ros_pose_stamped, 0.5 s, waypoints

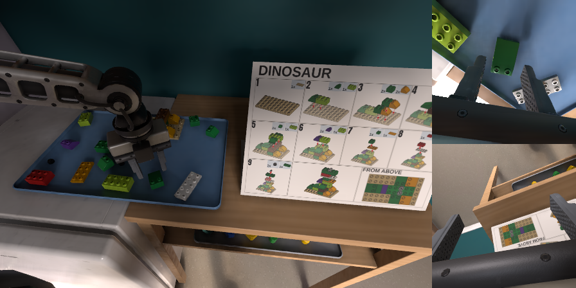R 267 -303 233, 0 0 -100, 0 100 0, 110. L 353 243 55, 0 0 -100, 63 -77 0, 45. Base. Head 15 46. Camera 118 21 434, 67 18 -72, 26 -97 0
right_pose: {position: {x: 0.2670, y: -0.3026, z: 0.2326}, orientation: {x: 0.001, y: 1.000, z: 0.000, w: 0.000}}
right_gripper: {position: 0.1100}
left_pose: {position: {x: 0.3533, y: 0.2429, z: 0.0549}, orientation: {x: -0.942, y: -0.337, z: 0.001, w: 0.001}}
left_gripper: {position: 0.0453}
base: {forward: 0.0000, left: 0.0000, turn_left: 0.000}
head: {pan: 0.260, tilt: 0.801}

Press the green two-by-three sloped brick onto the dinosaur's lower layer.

right_pose: {position: {x: 0.2673, y: -0.3025, z: 0.2326}, orientation: {x: 0.001, y: 1.000, z: 0.000, w: 0.000}}
left_pose: {position: {x: 0.3539, y: 0.2422, z: 0.0231}, orientation: {x: -0.942, y: -0.337, z: 0.000, w: 0.001}}
base: {forward: 0.0001, left: 0.0000, turn_left: 0.000}
